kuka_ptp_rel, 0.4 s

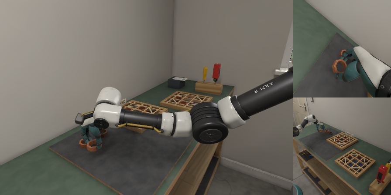R joints 39 27 59 0 -70 36, 576 -535 62, -1 1 -100, 67 -74 -1, 48, tips 17 15 125, 21 78 126, 4 78 125, -10 40 66, -21 39 59. Torso joints 396. Base. Camera 485 63 469, -19 -91 -36, -98 22 -2

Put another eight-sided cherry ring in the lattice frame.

PTP_REL {A1 -1.80, A2 5.97, A3 1.12, A4 5.94, A5 -3.10, A6 -0.16}
GRIP(33.4)
